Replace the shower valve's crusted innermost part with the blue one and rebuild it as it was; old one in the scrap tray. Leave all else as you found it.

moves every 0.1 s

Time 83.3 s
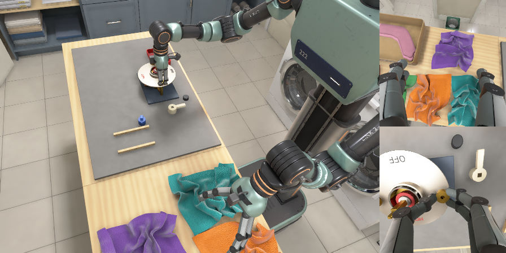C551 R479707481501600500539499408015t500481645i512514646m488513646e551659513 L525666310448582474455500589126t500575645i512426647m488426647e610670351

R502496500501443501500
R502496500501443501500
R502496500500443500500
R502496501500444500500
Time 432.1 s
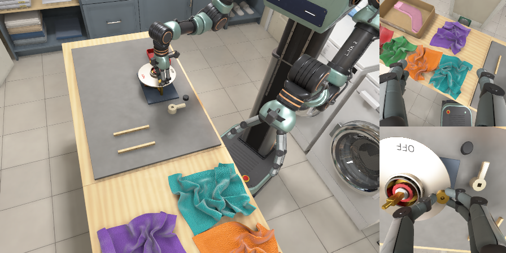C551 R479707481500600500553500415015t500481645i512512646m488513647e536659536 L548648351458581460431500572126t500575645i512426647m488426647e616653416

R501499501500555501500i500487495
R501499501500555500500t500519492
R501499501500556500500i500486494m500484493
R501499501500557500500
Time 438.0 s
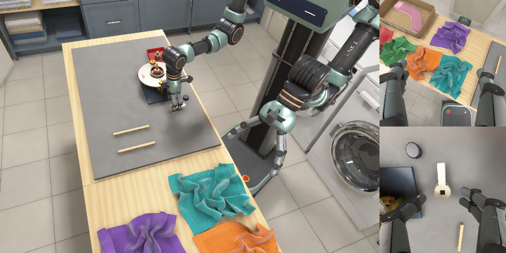C551 R493718458500600500538500407063t500460646i512539646m488540647e550661514 L548648351458581460431500572126t500575645i512426647m488426647e616653416

hold
R501502501t500504500i500496500m500496500
R501505501t500505500i500495500m500495500
R500509501t500505500m500495500
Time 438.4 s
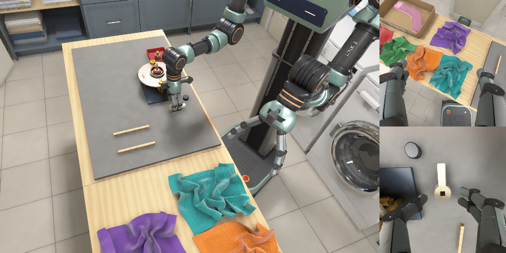C551 R493719458500600500538500407058t500462646i512537646m488537647e550661514 L548648351458581460431500572126t500575645i512426647m488426647e616653416

R500511500t500505500i500495500m500495500
R500513500t500505500i500495500m500495500
R500512500t500505500i500495500m500495500
R500510501t500505500i500495500m500495500
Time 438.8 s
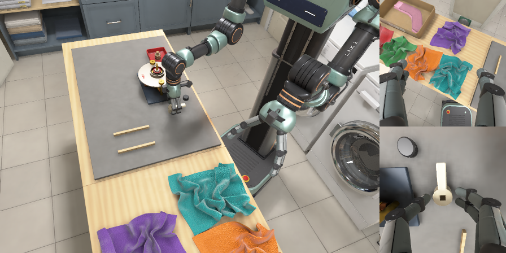C551 R493725458500600500538500407046t500468646i512531646m488531647e550661514 L548648351458581460431500572126t500575645i512426647m488426647e616653416

R501507501t500505500i500495500m500495500
R501504501t500505500i500495500m500495500
Rt500505500i500495500m500495500
Rt500505500i500495500m500495500
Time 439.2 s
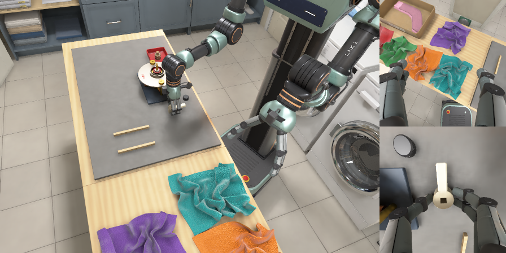C551 R493727458500600500538500407035t500474646i512526646m488526647e550661514 L548648351458581460431500572126t500575645i512426647m488426647e616653416

Rt500505500i500495500m500495500
Rt500501500i500495500m500499500
Rt500513496i500491498m500490497
R501498501t500526489i500482494m500481493
R501491501t500535481i500475489m500473489
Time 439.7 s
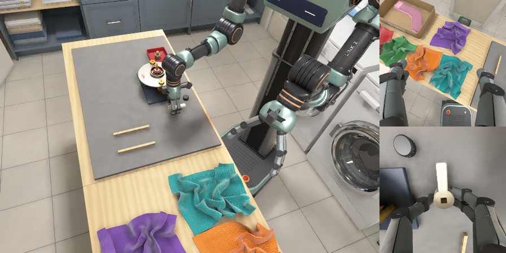C551 R493726458500600500538500407029t500477645i512523647m488524646e550661514 L548648351458582460431500572126t500575645i512426647m488426647e616653416

R501482500t500533482i500474489
R501473500t500533483i500473489m500472489
R500467501
R498464506
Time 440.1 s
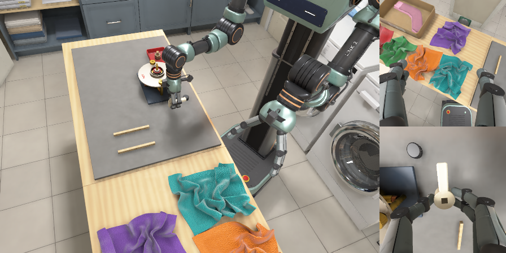C551 R493715458500600499538499407028t500478644i512523646m488524646e550661514 L548648351458581460431500572126t500575645i512426647m488426647e616653416

R495463512
R491463519500501500500
R487465525
R484468531500502500500
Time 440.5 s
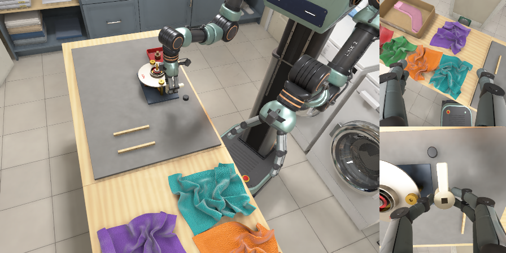C551 R488700467500600499537499407028t500478644i512523646m488524646e545661520 L548648351458581460431500572126t500575645i512426647m488426647e616653416

R483472536
R481477539500502499500
R480481540
R480485540500502500500
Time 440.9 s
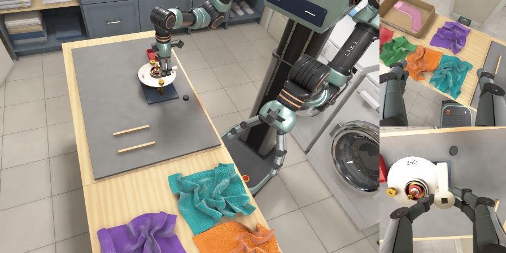C551 R481691482500600499535499406028t500478644i512523646m488524646e532657538 L548648351458581460431500572126t500575645i512426647m488426647e616653416

R483489537500502500500
R484492534500502500500
R487496528
R490498521499501500500
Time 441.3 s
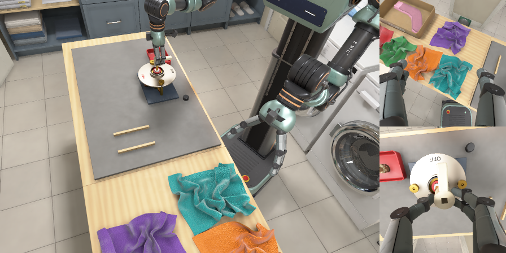C551 R475689495500600499532499405028t500478644i512523646m488524646e522648556 L548648351458581460431500572126t500575645i512426647m488426647e616653416

R494499514
R497499507500501500500
R500499503
hold
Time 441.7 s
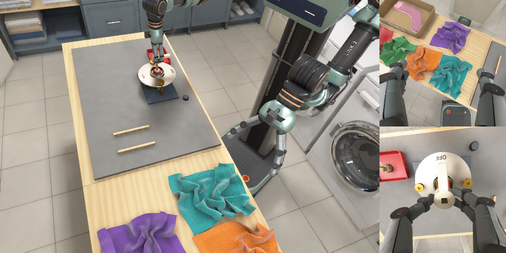C551 R473689498500600498531498405028t500478644i512523646m488524646e520644562 L548648351458581460431500572126t500575645i512426647m488426647e616653416

hold
hold
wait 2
R501500500500501500500
R501501500500502500500t500532484i500472488
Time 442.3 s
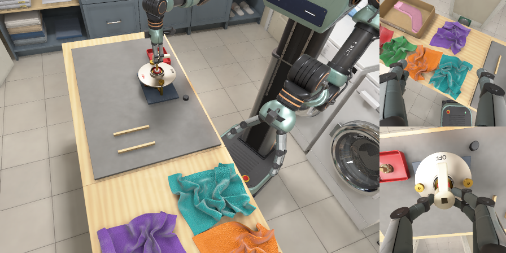C551 R473689498501600499531499405028t500478644i512523646m488524646e520644562 L548648351458581460431500572126t500575645i512426647m488426647e616653416

R502502501500502500500
R502502501
R502503501
R501504500
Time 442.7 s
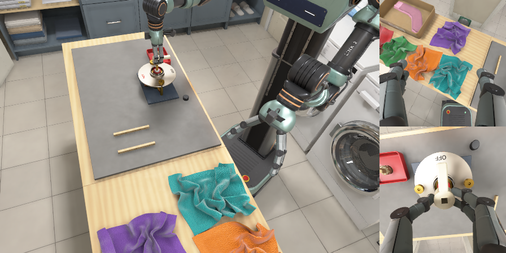C551 R473691499501600499529499404028t500478645i512523646m488524646e521644562 L548648351458581460431500572126t500575645i512426647m488426647e616653416

R501505501498501501500
R502504502495500503500
R503504504492500504500
R503503505492500504500
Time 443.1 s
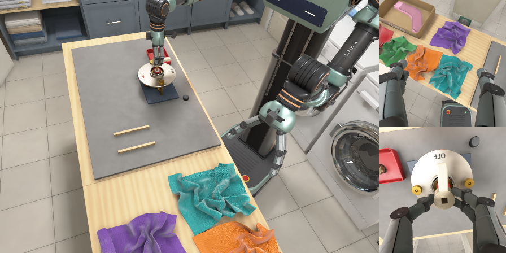C551 R473693499497600493529494405028t500478645i512523646m488524646e522641567 L548648351458582460431500572126t500575645i512426647m488426647e616653416

R503503504493500503500
R503503502496500502500
R502504501
R500502499
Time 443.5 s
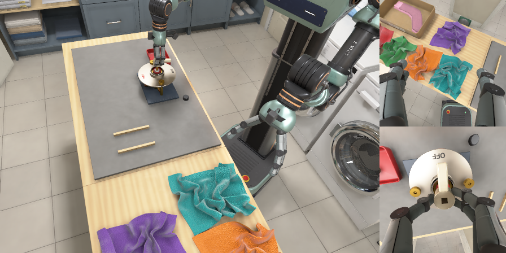C551 R474695500494599486529488405028t500478644i512523646m488524646e522637573 L548648351458581460431500572126t500575645i512426647m488426647e616653416

R499500497
R498501496
R498501496
R498501496504500498500
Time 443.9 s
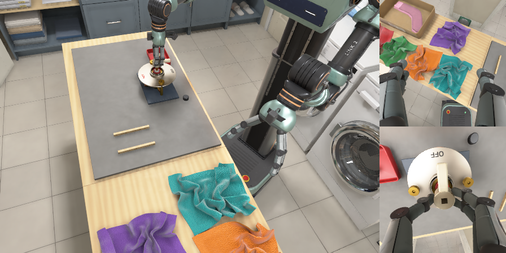C551 R473695499494599487529489405028t500478645i512523646m488524646e523639571 L548648351458581460431500572126t500575645i512426647m488426647e616653416

R498501496507500497500
R499501497508500496500
R500502498508500496500
R501503500
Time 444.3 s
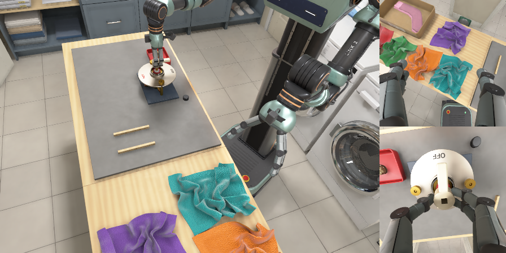C551 R472695498500600496529497404028t500478645i512523646m488524646e523645561 L548648351458581460431500572126t500575645i512426647m488426647e616653416

R503504502t500531485
R504505504
R503506504
R502508503
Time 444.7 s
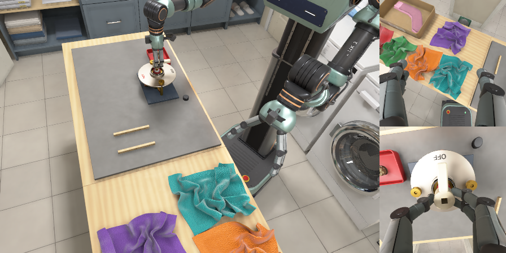C551 R473696498500600498529498404028t500478644i512523646m488524646e523646561 L548648351458581460431500572126t500575645i512426647m488426647e616653416

R502508502
R502509502501500499500
R502509502
R502508502
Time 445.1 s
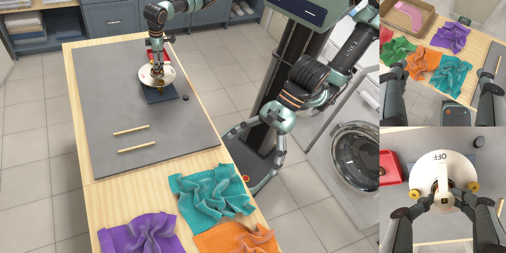C551 R473699498500600498529498404028t500478645i512523646m488524646e524647560 L548648351458582460431500572126t500575645i512426647m488426647e616653416

R502508502
R502508502
R502508502
R502508503
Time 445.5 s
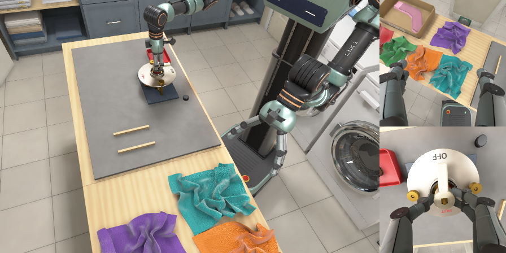C551 R473701498500600498529498404028t500478644i512523646m488524646e525648559 L548648351458581460431500572126t500575645i512426647m488426647e616653416

R503509503
R503509504
R504511504t500533483i500474490
R500499501
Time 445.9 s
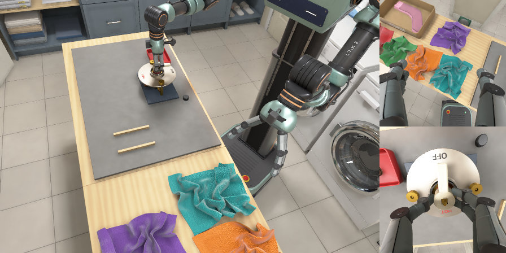C551 R473702498500600498529498404028t500478644i512523646m488524646e526648559 L549648351458581460431500572126t500575645i512426647m488426647e616653416

R500499501501500499500
R500500501500500500500
hold
R502500501
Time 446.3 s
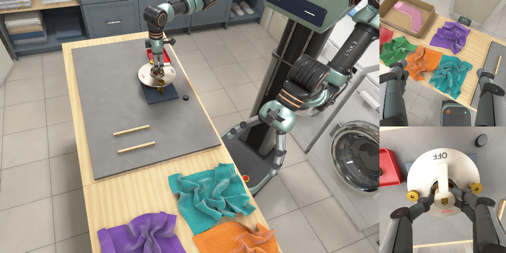C551 R473701499500600498529498404028t500479644i512523646m488524646e526648560 L548648351458582460431500572126t500575645i512426647m488426647e616653416

hold
R502500501501500500500t500519492i500484495m500484495
R502501501t500502500i500498500m500498500
Rt500499500i500501500m500501500
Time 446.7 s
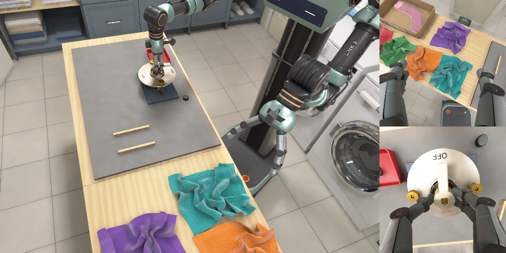C551 R473701498500600498529498404030t500477645i512524647m488525647e526648559 L548648351458581460431500572126t500575645i512426647m488426647e616653416

Rt500498500i500502500m500502500
R502500501t500497500i500503500m500503500
R501498501t500493500i500507500m500506500
Rt500489501i500510500m500510500
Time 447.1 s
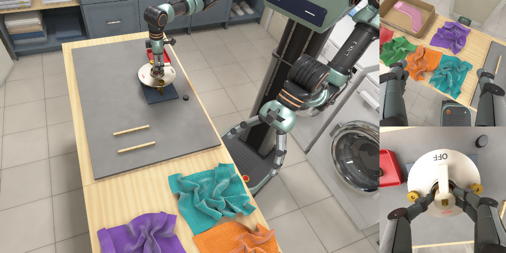C551 R473701499500600498529498404040t500472645i512529647m488530647e526648559 L548648351458582460431500572126t500575645i512426647m488426647e616653416

R501497500i500507500m500508500
R501494500m500504500
R501490500
R501486501
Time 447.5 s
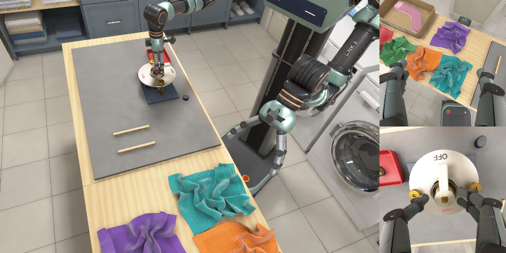C551 R473700499500600498529498404053t500465646i512534647m488535647e525648560 L548648351458581460431500572126t500575645i512426647m488426647e616653416

R501484500
R504484499
R509486496
R517489492500499500500
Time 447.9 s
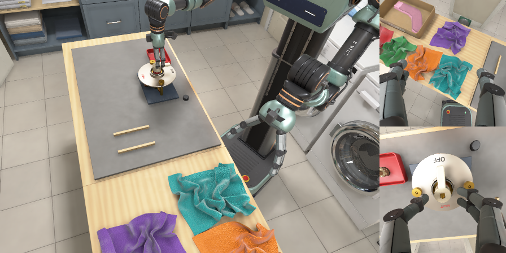C551 R475693498500600498529498404053t500465646i512534647m488535647e523646561 L548648351458581460431500572126t500575645i512426647m488426647e616653416

R525493487500498500500
R532498483501498500500
R538502480501498500500
R541508478500498500500
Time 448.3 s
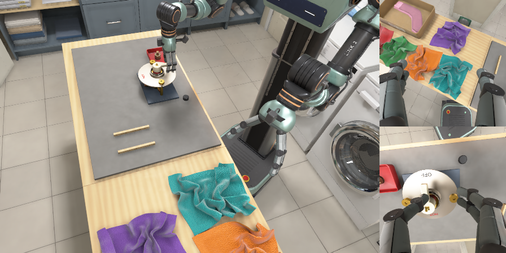C551 R486693491500600499532499405053t500465646i512534647m488535647e532654554 L548648351458582460431500572126t500575645i512426647m488426647e616653416

R541514478500498500500
R540520480501498500500
R535524482501498500500
R530529485
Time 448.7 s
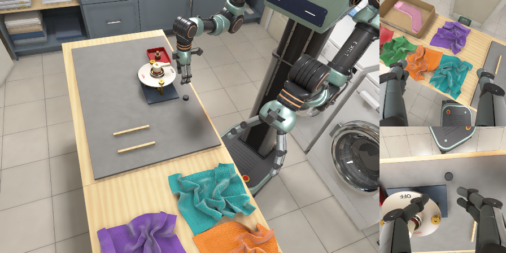C551 R502701482500600500534500406053t500465646i512534647m488535647e554662539 L548648351458582460431500572126t500575645i512426647m488426647e616653416

R521530489500498500500
R514532493
R507530497
R502527500
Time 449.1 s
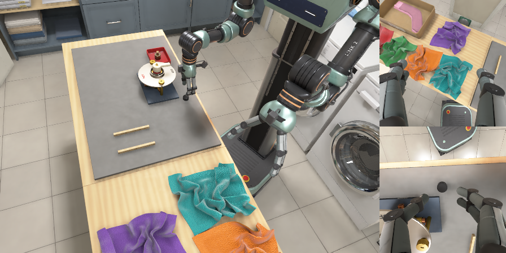C551 R508715479501600500536500407053t500465646i512534647m488535647e565663534 L548648351458581460431500572126t500575645i512426647m488426647e616653416

R500523502
R500516501
R501507501
hold
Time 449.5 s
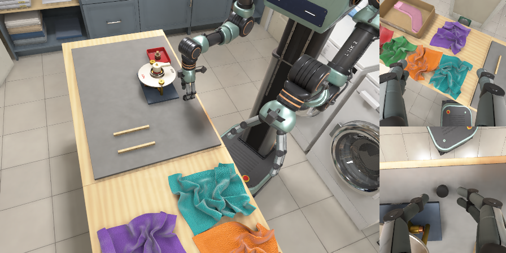C551 R508721479501600500536500407053t500465646i512534647m488535647e565663534 L548648351458581460431500572126t500575645i512426647m488426647e616653416

hold
R500502501t500505500i500495500m500495500
R500504501
R500507500500500501500t500505500i500495500m500495500
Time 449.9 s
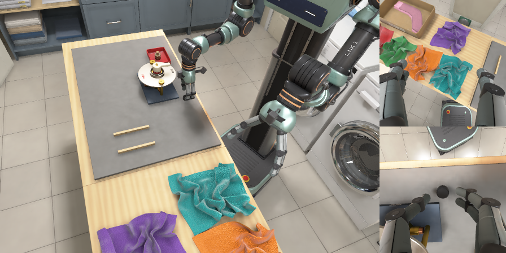C551 R508722479500600500536500407046t500468646i512531647m488532647e565663534 L548648351458581460431500572126t500575645i512426647m488426647e616653416

R500508500t500506500i500495500m500494500
R501509501t500506500i500495500m500494500
R501509501t500506500i500495500m500494500
R501508501t500506500i500495500m500494500
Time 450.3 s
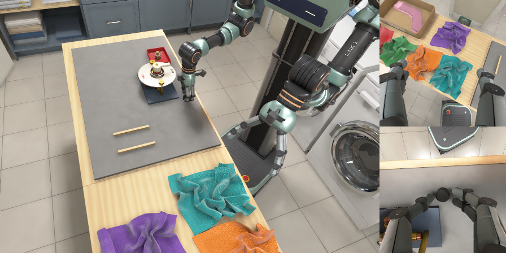C551 R508726479500600500536500407034t500475646i512525647m488525647e565663534 L548648351458581460431500572126t500575645i512426647m488426647e616653416

R500505500t500506500i500495500m500494500
R500503500t500506500i500495500m500494500
Rt500506500i500495500m500494500
Rt500506500i500495500m500494500
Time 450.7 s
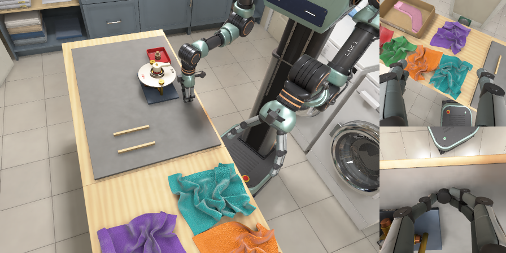C551 R508728479500600500536500407022t500481646i512520647m488520647e565663534 L548648351458581460431500572126t500575645i512426647m488426647e616653416

Rt500501500i500495500m500499500
Rt500506498i500496499m500496498
Rt500514494i500491496m500489496
R501498501t500520491i500487495m500485494
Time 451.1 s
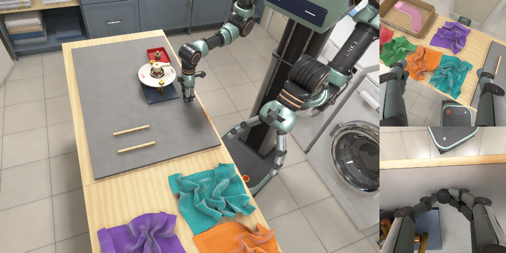C551 R508728479500600500536500407019t500482646i512519647m488518647e565663534 L548648351458581460431500572126t500575645i512426647m488426647e616653416

R501492501t500516493i500489496m500488496
R501484501i500488496m500488496
R501476501t500516494m500487496
R500472501500499500500i500487496
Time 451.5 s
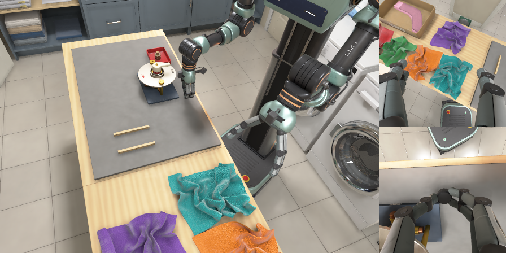C551 R508720479500600500536500407018t500483645i512519646m488518647e566663534 L548648351458581460431500572126t500575645i512426647m488426647e616653416

R496469503500491500500t500517493
R491467505500482500500i500487495
R484466508500470500500i500486495m500486495
R478466511500461500500t500518492
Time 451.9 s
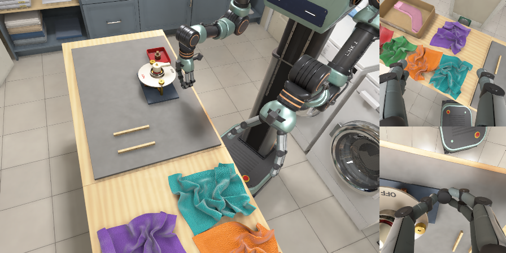C551 R504709481499600500558500418018t500483645i512519646m488518647e560663537 L548648351458581460431500572126t500575645i512426647m488426647e616653416

R473469515501458500500t500519491i500485494m500485494
R469469517501456500500t500520491i500484494m500484494
R467472519500456500500t500521491i500483494m500483494
R466476519500456499500
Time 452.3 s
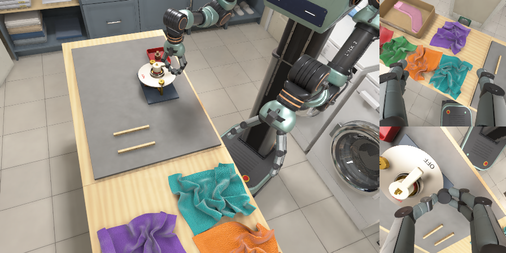C551 R490695488500600500597500474018t500483645i512519646m488517647e541658547 L548648351458581460431500572126t500575645i512426647m488426647e616653416

R466480518500456500500
R468485517500457500500
R473491515500457500500
R476495513500458500500
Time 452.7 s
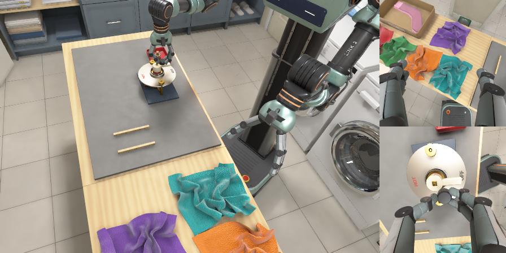C551 R477690495500600500593500536018t500484645i512519646m488517647e525649557 L548648351458581460431500572126t500575645i512426647m488426647e616653416

R482498510500465501500
R488499507500474501500
R495500504500485501500
hold
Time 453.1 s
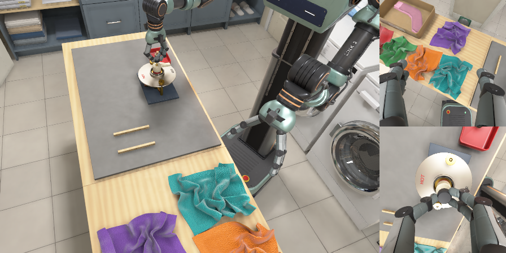C551 R472690498500600500578501563018t500484645i512519646m488517647e521646559 L548648351458581460431500572126t500575645i512426647m488426647e616653416

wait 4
R502499500
hold
hold
hold
R501500500500500499500
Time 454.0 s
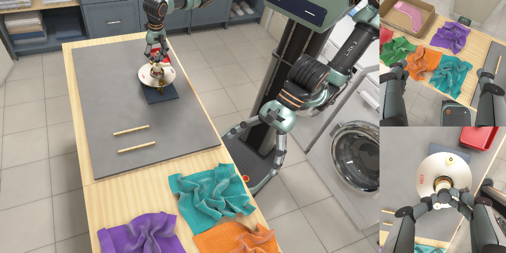C551 R473690497499600500578501563018t500484645i512519646m488517647e522646559 L548648351458581460431500572126t500575645i512426647m488426647e616653416

R500502500
R500504499
R500505499
R501504500
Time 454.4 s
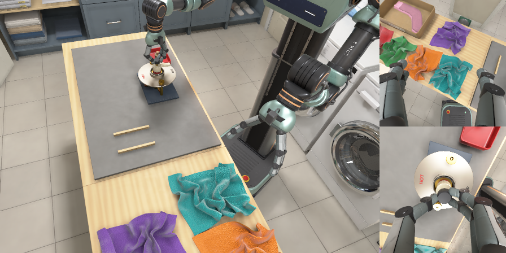C551 R472692497500600500578500563018t500484645i512519646m488517647e522647558 L548648351458582460431500572126t500575645i512426647m488426647e616653416

R501503501
R501504501
R501505500500501500500
R501503500500505500500
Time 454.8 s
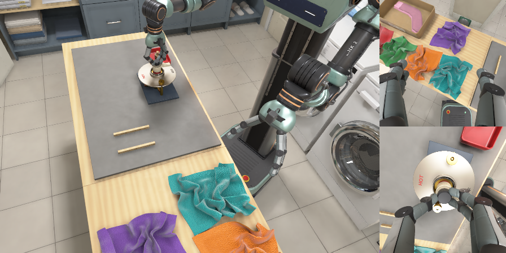C551 R472694497500600500578500563018t500484645i512519646m488518647e523647557 L548648351458581460431500572126t500575645i512426647m488426647e616653416

R501501500500512500500
R501500501500522500500
R501500502500532500500
R501499502500541501500
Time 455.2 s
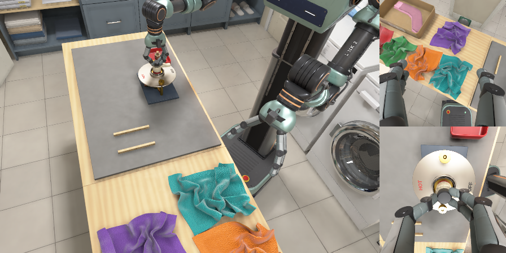C551 R472695497501600500590500543017t500484645i512519646m488517647e523647558 L548648351458581460431500572126t500575645i512426647m488426647e616653416

R501499502500549501500
R501500502500554500500
R501499502500556500500
R502499502500555500500
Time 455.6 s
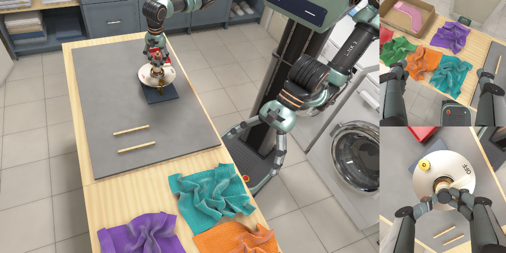C551 R472695498500600500594500465017t500484645i512519646m488517647e523647558 L548648351458581460431500572126t500575645i512426647m488426647e616653416

R502500502500555500500
R502499502500555500500
R503499501500556500500
R503499501500555500500
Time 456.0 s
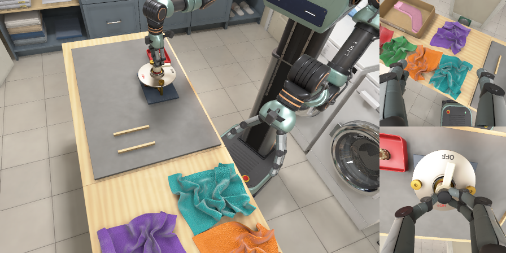C551 R473695498500600500542500409017t500484645i512519646m488517647e523647559 L548648351458581460431500572126t500575645i512426647m488426647e616653416

R503499501500555500500
R503499501500554500500
R503499500500554500500
R503499500500556500500
